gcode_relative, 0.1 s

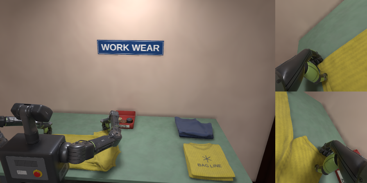R 660 -233 16, 1 0 -100, 70 71 1, 44, tips 15 17 125, 21 77 125, 4 76 125, -12 77 122, -28 79 109. L 548 239 17, 1 0 -100, -100 -2 -1, 44, tips 14 -17 124, 21 -77 125, 4 -76 125, -12 -77 121, -27 -79 109. Base. Camera -819 -613 994, 92 7 -37, 7 -100 0

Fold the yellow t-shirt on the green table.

T1 G91 G1 X0.0 Y0.0 Z0.0 A0.0 B0.0 C0.0 S44.0
T2 G91 G1 X0.8 Y-0.1 Z-0.6 A0.0 B0.0 C0.0 S44.4
